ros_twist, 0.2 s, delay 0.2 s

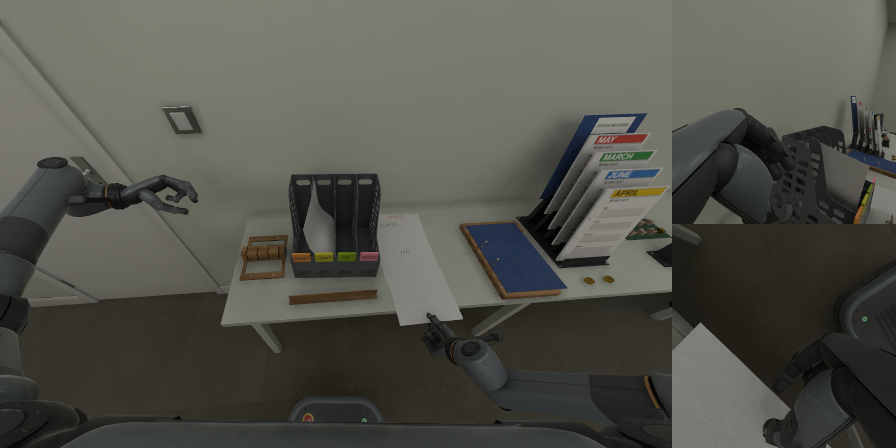R 376 -295 4, 90 24 -38, -36 -10 -93, 16, tips 17 24 123, 25 69 125, 6 44 75, -13 40 66. L 569 406 331, -16 -80 -57, -81 44 -39, 22, tips 16 -27 123, 25 -66 124, 6 -66 125, -13 -40 66. Base. Head 1 48. Camera 128 0 743, 67 1 -74, 1 -100 0

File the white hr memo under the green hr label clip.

right_twist: {linear: {x: 0.000, y: 0.000, z: 0.000}, angular: {x: 0.00, y: 0.00, z: 0.00}}
right_gripper: {position: 0.016}
right_thumb: {thumb_x: 0.000, thumb_y: 0.000, thumb_z: 0.000}
right_index: {index_x: 0.000, index_y: 0.000, index_z: 0.000}
right_middle: {middle_x: 0.000, middle_y: 0.000, middle_z: 0.000}
right_ring: {ring_x: 0.000, ring_y: 0.000, ring_z: 0.000}
left_twist: {linear: {x: 0.000, y: 0.000, z: 0.000}, angular: {x: 0.00, y: 0.00, z: 0.00}}
left_gripper: {position: 0.022}
left_thumb: {thumb_x: 0.000, thumb_y: 0.000, thumb_z: 0.000}
left_index: {index_x: 0.000, index_y: 0.000, index_z: 0.000}
left_middle: {middle_x: 0.000, middle_y: 0.000, middle_z: 0.000}
left_ring: {ring_x: 0.000, ring_y: 0.000, ring_z: 0.000}
cmd_vel: {linear: {x: 0.000, y: 0.000}, angular: {z: 0.00}}
head: {pan: 0.00, tilt: 0.00}
